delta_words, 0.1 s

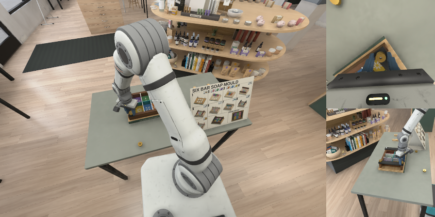R -208 648 451, 0 100 0, -96 0 28, 34. Base. Camera 1563, 0 80 60, 100 0 0

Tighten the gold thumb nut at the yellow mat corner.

R right 0 ccw 7 close 14 B500500500
